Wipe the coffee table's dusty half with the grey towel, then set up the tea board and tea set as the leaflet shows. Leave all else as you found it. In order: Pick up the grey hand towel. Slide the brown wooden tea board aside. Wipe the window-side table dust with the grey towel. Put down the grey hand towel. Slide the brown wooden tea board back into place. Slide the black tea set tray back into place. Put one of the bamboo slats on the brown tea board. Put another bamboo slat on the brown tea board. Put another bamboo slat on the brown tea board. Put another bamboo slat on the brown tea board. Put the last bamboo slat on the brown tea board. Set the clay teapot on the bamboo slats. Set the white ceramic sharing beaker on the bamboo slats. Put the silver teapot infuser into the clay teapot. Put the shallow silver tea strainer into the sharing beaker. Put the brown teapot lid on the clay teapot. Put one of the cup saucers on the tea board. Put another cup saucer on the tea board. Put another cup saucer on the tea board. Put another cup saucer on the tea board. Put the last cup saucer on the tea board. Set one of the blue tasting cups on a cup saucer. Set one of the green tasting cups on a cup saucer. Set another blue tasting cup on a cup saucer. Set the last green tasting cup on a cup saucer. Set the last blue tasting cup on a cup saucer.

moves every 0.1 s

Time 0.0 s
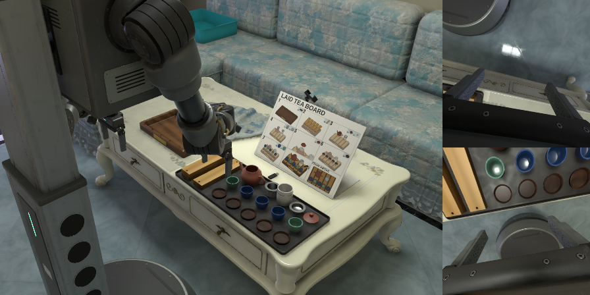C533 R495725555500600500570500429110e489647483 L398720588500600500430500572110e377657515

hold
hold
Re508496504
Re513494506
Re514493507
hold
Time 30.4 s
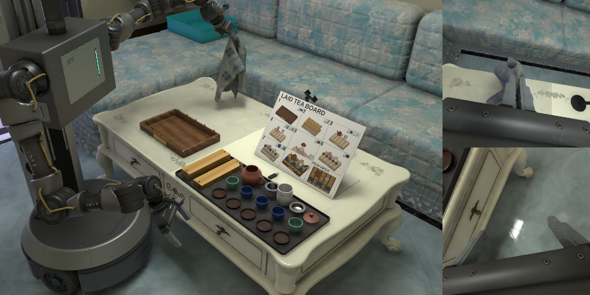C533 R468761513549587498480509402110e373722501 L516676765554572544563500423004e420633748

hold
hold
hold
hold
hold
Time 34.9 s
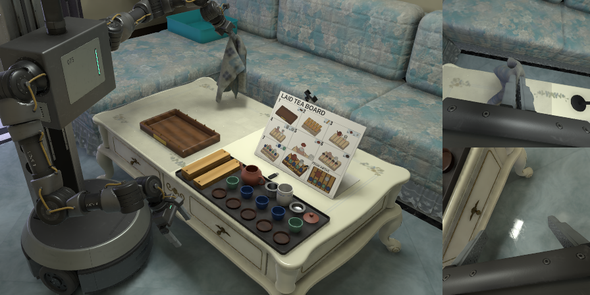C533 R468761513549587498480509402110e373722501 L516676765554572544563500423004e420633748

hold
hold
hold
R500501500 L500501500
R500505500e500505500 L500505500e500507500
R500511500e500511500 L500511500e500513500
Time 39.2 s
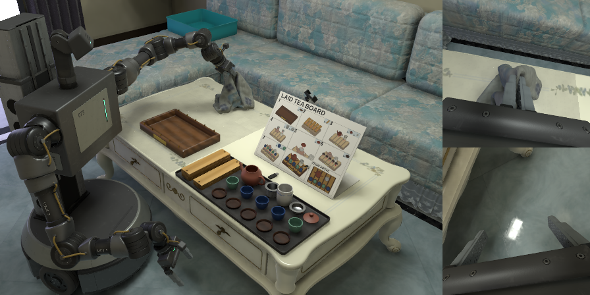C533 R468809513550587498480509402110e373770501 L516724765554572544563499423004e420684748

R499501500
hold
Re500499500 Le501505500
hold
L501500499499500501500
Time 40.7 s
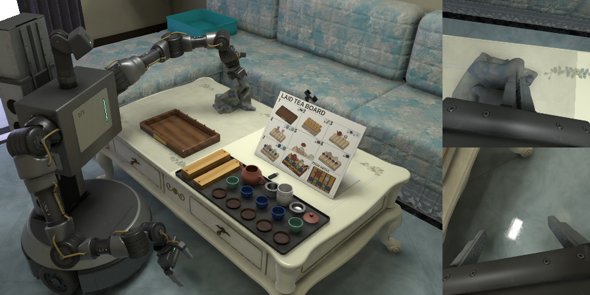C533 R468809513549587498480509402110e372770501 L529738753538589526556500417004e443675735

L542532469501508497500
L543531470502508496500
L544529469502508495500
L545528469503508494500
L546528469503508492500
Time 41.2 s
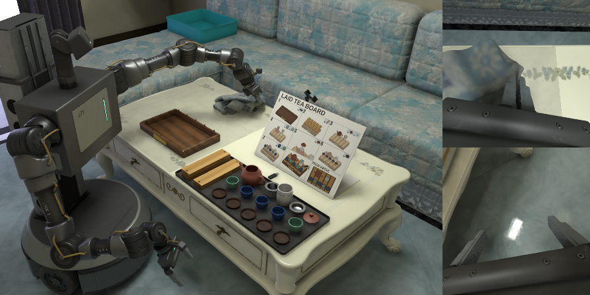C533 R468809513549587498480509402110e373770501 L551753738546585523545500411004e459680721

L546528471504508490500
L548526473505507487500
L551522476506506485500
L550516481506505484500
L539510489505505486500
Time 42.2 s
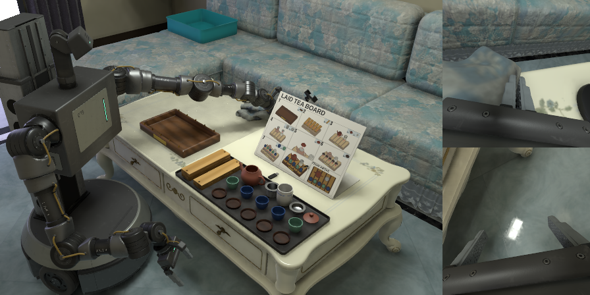C533 R468809513549587498480509402110e372770501 L587764725576560526532500405004e476708686

L499507500
hold
hold
hold
hold
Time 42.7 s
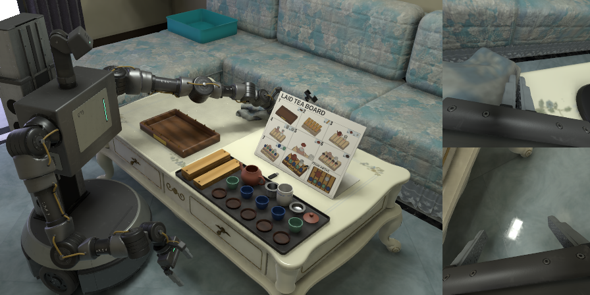C533 R468809513550587498480509402110e372770501 L587764725576560526532500405004e476709685

L492507516499498501500e496495517
L484508533499496502500e492490530
L472508546498493504500e485480549
L464508545497493507500
L458507546496492508500
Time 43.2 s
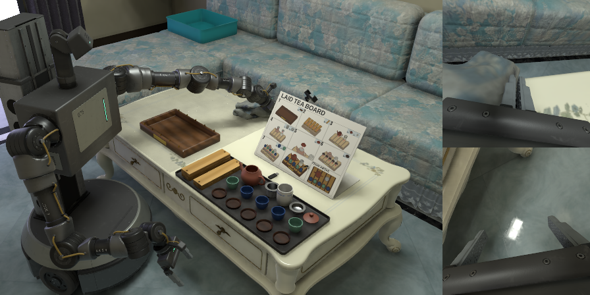C533 R468809513550587498480509402110e372770501 L578764739572562531539500408004e471701701

L457508546496492508500
L455507548496491508500
L455507548497491507500
L455507548497491506500
L456507548497490506500
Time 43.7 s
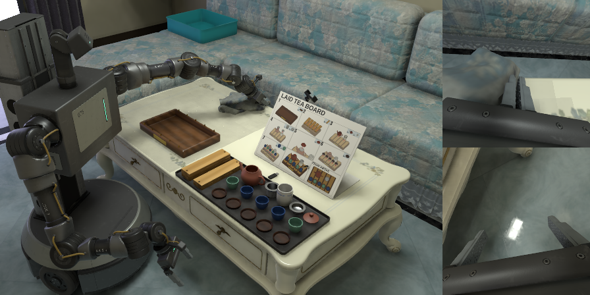C533 R468809513550587498480509402110e372770501 L558764761561571536551500414004e459694721

L455507549497490505500
L455507548498490504500
L455507549498490503500
L456507548498490503500
L455507548499490502500
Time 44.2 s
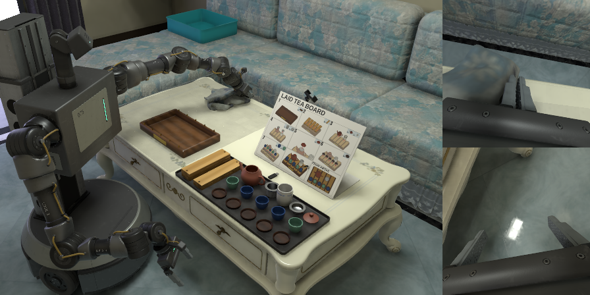C533 R468809513550587498480509402110e372770501 L537765784552574542564499423004e447692732

L455507549500490501500
L455506549500490500500
L456506548501490500500
L456506548502490500500
L456506548502490499500
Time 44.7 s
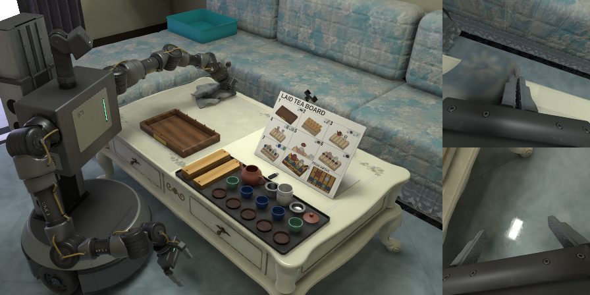C533 R468809513550587498480510402110e372770501 L517765807545573551575500434004e436692740

L455506549502490499500
L455506549503490498500
L455506549504490498500
L456506548505490497500
L456506549506490497500
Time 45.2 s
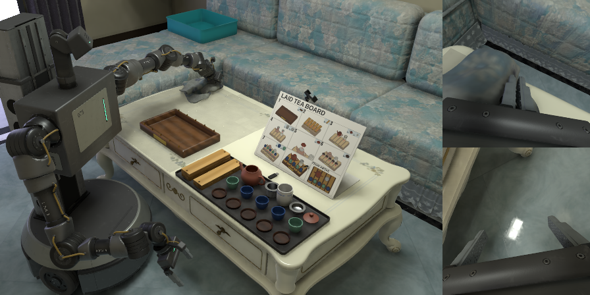C533 R468809513550587499480510402110e372770501 L496764830540567563585499447004e429694743

L456506548506491497500
L456506540504492498500
L455506531502492499500
L464506513498494501500
L476507494494496504500
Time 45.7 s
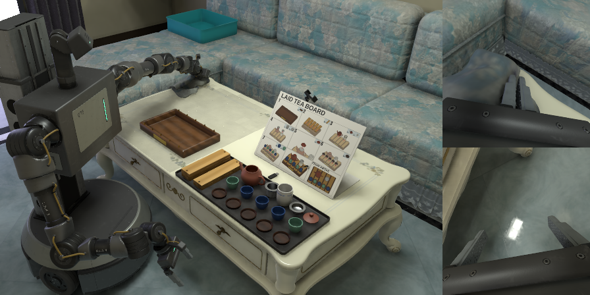C533 R468809513549587498480509402110e372770501 L475764848534561572591500457004e425700745

L496507476491500505500
L516507465490504505500
L532507457490507504500
L541507453491508504500
L543507451491508504500
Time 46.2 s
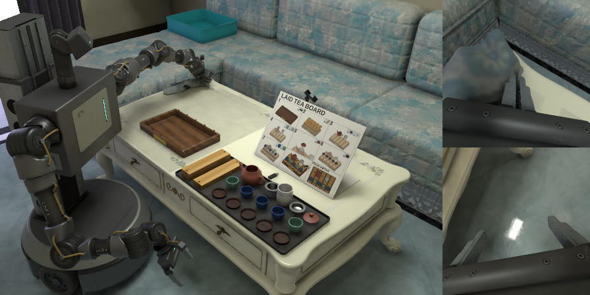C533 R468809513550587498480509402110e372770501 L482765832533572561588500452004e421689748

L544507451492509504500
L544507451493510504500
L543507452494510504500
L543507451494510504500
L544507451495510503500
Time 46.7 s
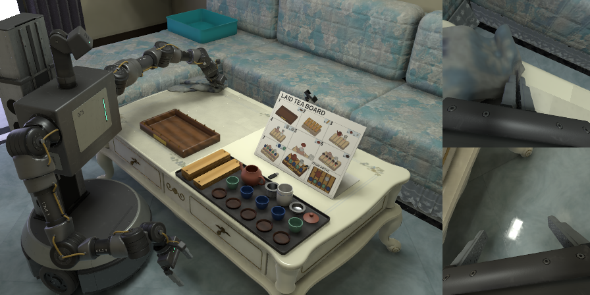C533 R468809513550587498480509402110e372770501 L501765811536579550580500441004e428690745

L544507451496510503500
L543506451497510502500
L542506452497510502500
L542506452498510501500e526503484
L543506453499510501500
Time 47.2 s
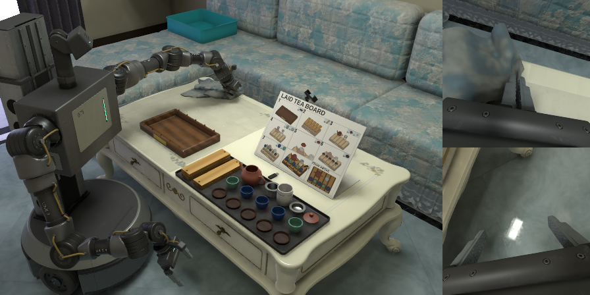C533 R468809513550587498480509402110e372770501 L524765786541582540569500428004e439692738

L543506452500511500500
L542506453500511499500
L541506453500510498500
L541506453501510498500
L542506453502510497500
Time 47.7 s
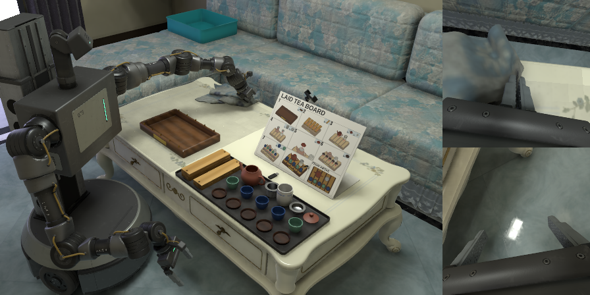C533 R468809513550587498480509402110e373770501 L545765763549580533556500417004e452694728

L542506452502510496500
L542506452502510496500
L542506453502510495500
L543506452502510494500
L541506453503509493500
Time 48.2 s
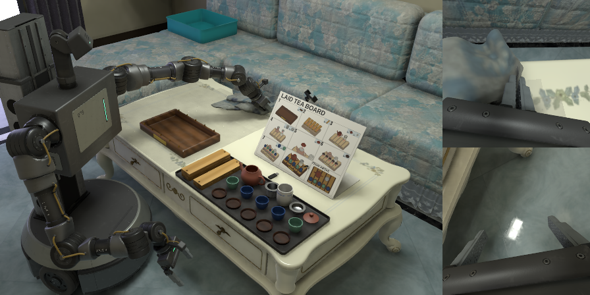C533 R468809513550587498480509402110e373770501 L566765740561574528542500409004e464698714

L541506453503509493500
L536506457502508493500
L529506461501507495500
L514506468500505499500
L495507473498504505500
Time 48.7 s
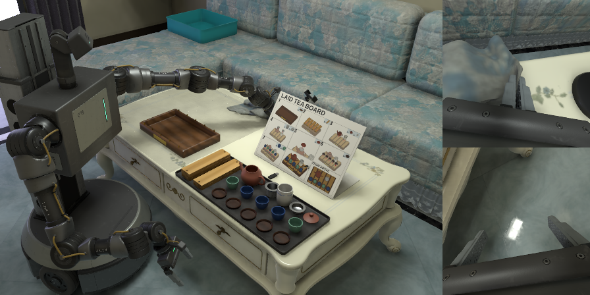C533 R468809513549587498480509402110e373770501 L582764720571566523531500405004e473702698

L485507482498503507500
hold
L495507497499501503500
hold
hold
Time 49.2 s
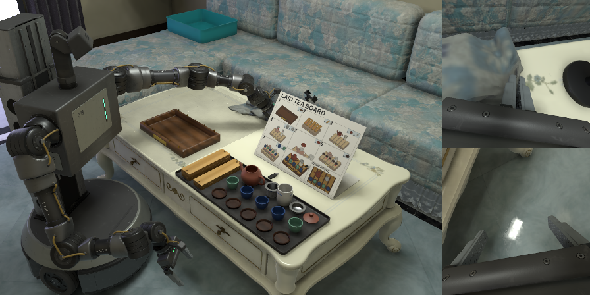C533 R468809513550587498480509402110e373770501 L579764715568570520529500404004e471700702

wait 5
L487508510498498505500
L474510521497496508500
L463510536497494510500
L458510544497493510500
L456510549497491510500e481490530
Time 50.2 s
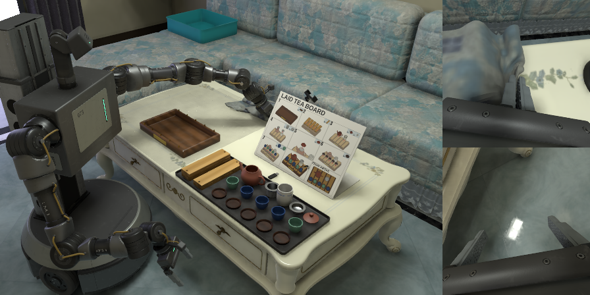C533 R468809513550587498480509402110e372770501 L567765726560577522535500406004e465697712

L455510549496491510500
L455510548496490509500
R501500501 L455510549497490508500
L455510549497490508500
L456510549497490507500
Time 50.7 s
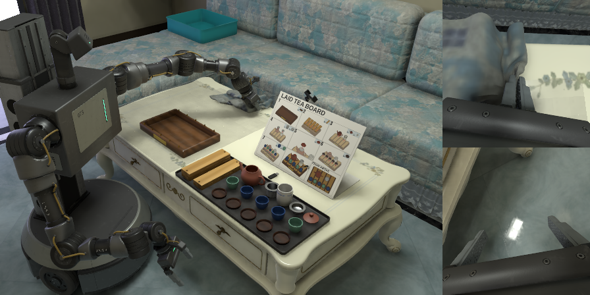C533 R468809513550587498480510402110e373771502 L547765748547584526549499413004e454693726

L455509549497489506500
L455509549497489504500
L455509549498489503500
R500500500 L456509549498490503500
L456509549499490502500
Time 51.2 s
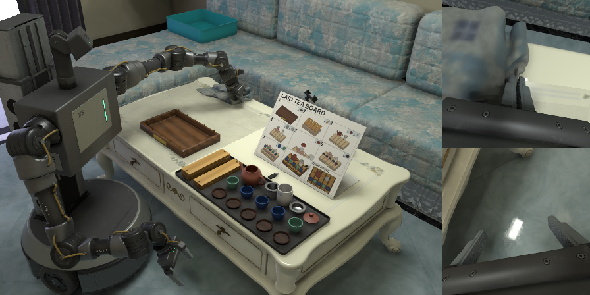C533 R468809513550587498480510402110e373771502 L526765771539587529563498422004e441691737

L456509549500489502500
L455509549501489502500
L456509549501489501500
L455509550502489501500
L456509549503489500500
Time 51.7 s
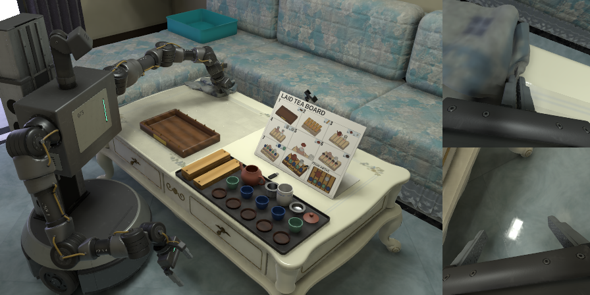C533 R468809513550587499480510402110e373771502 L506765794533587536575499434004e429689744

L456509549503489499500
L456509549504490498500
L456509549504490498500
L456508550505490498500
L457508549506490498500
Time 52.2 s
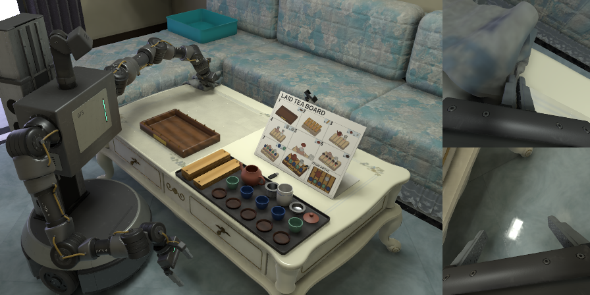C533 R468809513550587499480510402110e373771502 L485765817531582548585499447004e418686749

L457508549507490498500
L458508546507491497500
L461508541506492497500e494506501
L464509526502493499500e492504502
L471509509497494502500e490500503
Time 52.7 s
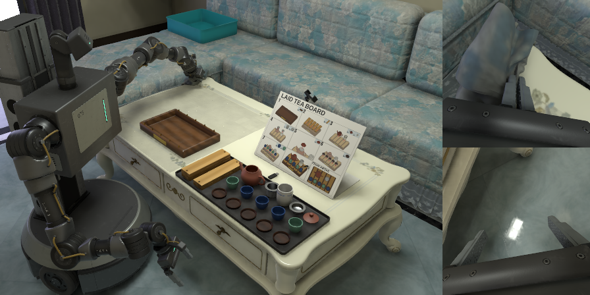C533 R468809513550587499480510402110e373771502 L466765837528575561591499459004e412686750

L480510491493497504500
L493510477490500505500
R500499500 L512510465489503505500
L530510458489506505500
L540510454489508505500
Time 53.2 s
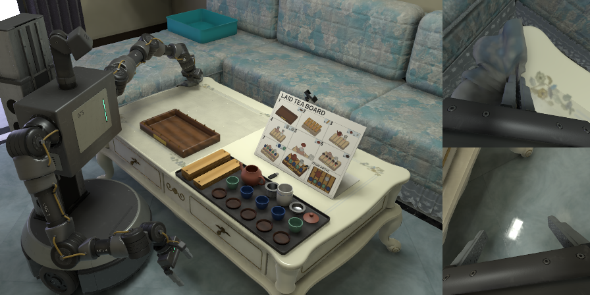C533 R468809513550587499481510402110e373771502 L465765827523583551591501458004e408683751

L544510451489510504500
R500500500 L544509450490510502500
L544509450490510501500
L545509450490511500500
L544509451490512500500
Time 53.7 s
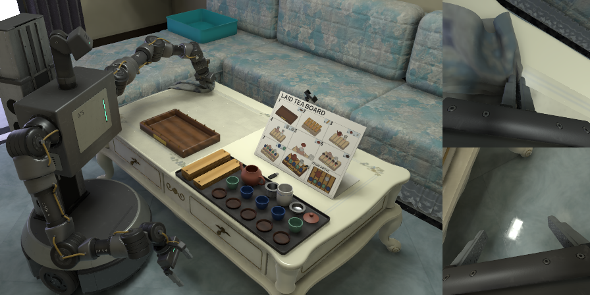C533 R468809513550587498480510402110e373771502 L486765803527590535583496444004e417685749

L544508451492512500500
L544508452493511500500
L544508452495511500500
L542508453496511500500
R501500501 L542508453497511500500
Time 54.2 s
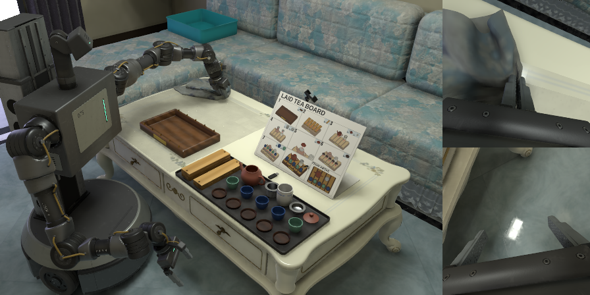C533 R468809513550587498480509402110e373771502 L506765780533592521572491431004e428689744

L542508453498511501500e531507483
L542508453500512500500e532506482
L543508453501512500500e533504480
R499500500 L541508454502511500500e531508477
R500501500 L542508453503510499500e530508477
